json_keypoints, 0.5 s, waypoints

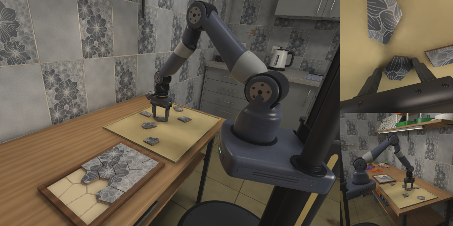R 469 -262 24, 0 0 -100, 93 -37 0, 71. Base. Camera 277 659 479, 14 -90 -41, -98 -19 8
{"arm": {"points": [469.6, -262.5, 144.2, 426.8, -245.3, 24.5, 511.3, -278.9, 24.0]}, "base": [0.0, 0.0, 0.000]}

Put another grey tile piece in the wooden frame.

{"arm": {"points": [469.0, -261.8, 148.2, 434.1, -247.2, 28.2, 504.3, -275.9, 28.2]}}
